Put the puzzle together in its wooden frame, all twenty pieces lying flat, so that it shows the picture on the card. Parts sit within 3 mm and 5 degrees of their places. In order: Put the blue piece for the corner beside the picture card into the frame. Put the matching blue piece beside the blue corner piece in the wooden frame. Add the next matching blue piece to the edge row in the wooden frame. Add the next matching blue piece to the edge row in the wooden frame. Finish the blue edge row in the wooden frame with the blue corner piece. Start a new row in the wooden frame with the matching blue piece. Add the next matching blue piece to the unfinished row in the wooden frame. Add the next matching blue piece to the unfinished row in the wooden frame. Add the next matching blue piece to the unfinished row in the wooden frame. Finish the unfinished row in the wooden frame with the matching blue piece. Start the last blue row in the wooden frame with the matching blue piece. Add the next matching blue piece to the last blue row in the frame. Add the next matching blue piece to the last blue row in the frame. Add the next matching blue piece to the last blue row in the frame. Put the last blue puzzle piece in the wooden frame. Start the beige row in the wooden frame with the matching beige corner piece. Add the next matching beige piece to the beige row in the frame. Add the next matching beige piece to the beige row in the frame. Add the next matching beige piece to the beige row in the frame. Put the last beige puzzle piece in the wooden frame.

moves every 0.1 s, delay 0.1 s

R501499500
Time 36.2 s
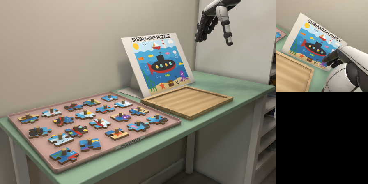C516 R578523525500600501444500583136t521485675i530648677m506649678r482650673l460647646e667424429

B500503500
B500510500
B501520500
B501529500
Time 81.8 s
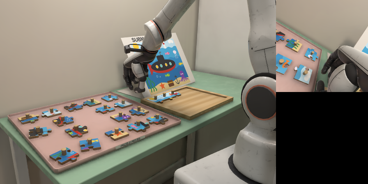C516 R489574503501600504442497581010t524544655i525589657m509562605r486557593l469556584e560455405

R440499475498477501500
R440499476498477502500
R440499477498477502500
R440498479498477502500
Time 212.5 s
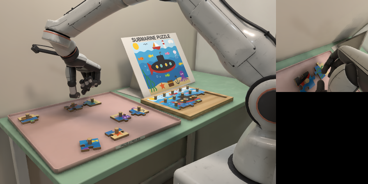C516 R438577493501600501534499594009t524545654i525589656m509562605r486557593l469556584e518479413

R486512499
R496509500
R501504500
hold
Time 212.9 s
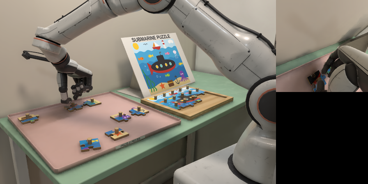C516 R434581493500600501533499594009t524545654i525589656m509562605r486557593l469556584e514483414

hold
R501499500
hold
R502500500499500500500
R502502499
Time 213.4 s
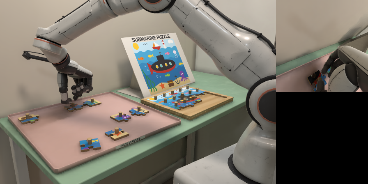C516 R434581493500600501533499594009t524545654i525589656m509562605r486557593l469556584e515483414

R502504499
R502505499499499500500
R502505500
R502504500
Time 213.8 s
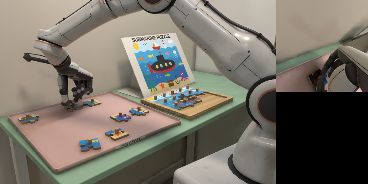C516 R434583493500600499533501595009t524545654i525589656m509562605r486557593l469556584e514483414

R501504500
R501504500
R501504500
R501503500
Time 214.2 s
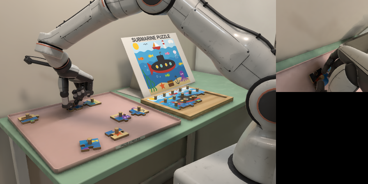C516 R435586493500600499532501595009t524545654i525589656m509562605r486557593l469556584e514484415

R501502500
hold
R501499500
Ri499500501
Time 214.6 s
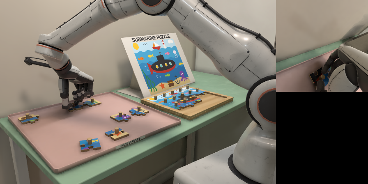C516 R434586493500600499533501595009t524545654i525589656m509562605r486557593l469556584e514484415

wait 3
Ri500501501
hold
R502499499
R502498498501500500500t500501500i500500501
Rt500505500i500495500
